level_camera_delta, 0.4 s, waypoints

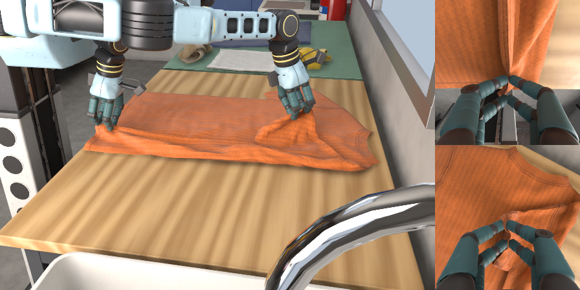R 194 417 952, 29 95 8, 27 0 -96, 0, tips 19 -9 128, 19 5 127, -19 8 129, -19 -7 128. L -283 449 964, -21 98 4, -20 0 -98, 0, tips 18 10 129, 19 -7 128, -19 -5 127, -19 5 127. Base. Camera 1335, 0 47 88, 100 1 0

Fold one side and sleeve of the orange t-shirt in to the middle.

R504529517499493503500t499520489i500472481m500469478r500531479 L502512507500500498500t500479488i500530479m500528481r500473481 B500500500
